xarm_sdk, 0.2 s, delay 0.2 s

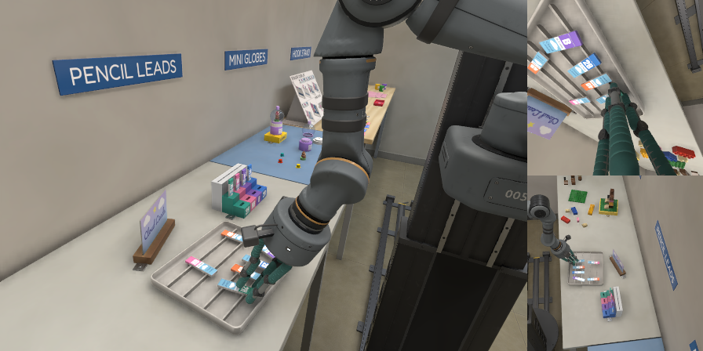R 242 -378 848, 6 -43 -90, -11 89 -44, 23. Base. Camera 639 -190 1293, -83 -36 -43, -43 90 5
arm.set_servo_cartesian([242.4, -377.8, 848.5, -154.1, 0.3, -173.0])
arm.set_gripper_position(156)
base.move(0.0, 0.0, 0.0)

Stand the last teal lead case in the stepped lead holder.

arm.set_servo_cartesian([240.7, -380.1, 856.5, -154.3, -1.0, -172.5])
arm.set_gripper_position(120)
